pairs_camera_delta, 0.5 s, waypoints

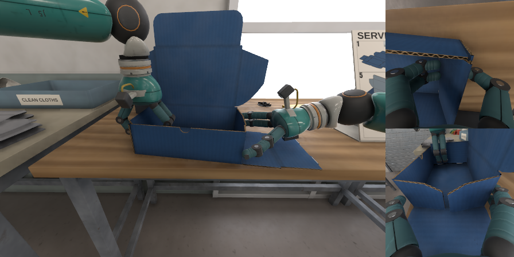R 109 11 362, -95 23 23, 11 -42 90, 126, tips 0 -91 135, 12 82 143, -12 82 143. L -111 20 367, 1 88 48, -99 -5 11, 28, tips 0 23 128, 12 -22 130, -12 -23 130. Base. Head -1 26. Camera 199, 0 -90 -44

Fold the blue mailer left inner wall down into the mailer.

R: position x=+1 y=+1 z=-4 rotation rx=+0.1 ry=+1.7 rz=-0.9 thumb thumb_x=+0 thumb_y=-11 thumb_z=-10 index index_x=+0 index_y=+20 index_z=-14 middle middle_x=+0 middle_y=+20 middle_z=-14 | L: position x=+0 y=+1 z=+0 grip=-17 thumb thumb_x=+0 thumb_y=-5 thumb_z=-1 index index_x=+0 index_y=+4 index_z=-1 middle middle_x=+0 middle_y=+4 middle_z=-1
